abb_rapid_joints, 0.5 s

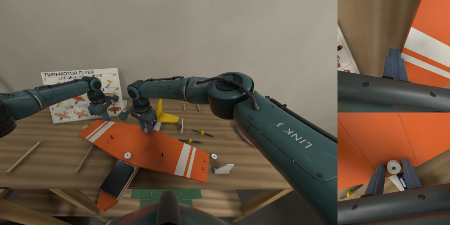R joints 98 -14 -113 51 111 -77 95, 506 107 88, 1 -2 -100, 55 84 -1, 33. L joints 91 39 -102 58 97 -80 99, 592 338 72, 1 0 -100, -99 15 -1, 0. Torso joints 373. Base. Head 0 38. Camera 116 0 493, 79 0 -62, 0 -100 0
T_ROB_R: MoveAbsJ [98.1,-14.2,-113.2,51.2,111.0,-76.8,94.6], vmax, fine, tool0;
T_ROB_R: g_MoveTo 33.3;
T_ROB_L: MoveAbsJ [90.7,39.4,-101.9,57.9,96.6,-80.2,99.1], vmax, fine, tool0;
T_ROB_L: g_MoveTo 0.0;
Set_torso [372.6];
Set_base [0.0,0.0,0.0];
Set_head [0.0,38.0];

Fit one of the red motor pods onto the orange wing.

T_ROB_R: MoveAbsJ [102.3,-13.7,-112.2,52.0,114.0,-79.4,94.7], vmax, fine, tool0;
T_ROB_R: g_MoveTo 35.6;
T_ROB_L: MoveAbsJ [94.2,40.0,-100.6,58.8,96.9,-84.5,99.4], vmax, fine, tool0;
T_ROB_L: g_MoveTo 0.5;
Set_base [0.0,0.1,0.0];
